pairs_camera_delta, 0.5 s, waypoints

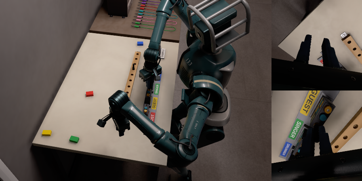R 75 -30 1369, 0 66 75, -84 41 -36, 10. L -68 174 1100, -2 66 75, -42 -69 59, 23. Base. Camera 1995, 1 -66 -75

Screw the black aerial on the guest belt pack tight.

R: position x=-1 y=+0 z=+0 rotation rx=-0.2 ry=+4.2 rz=+5.1 grip=-3 | L: position x=+0 y=+0 z=+0 | base forward=+0 left=+0 turn_left=+0.0
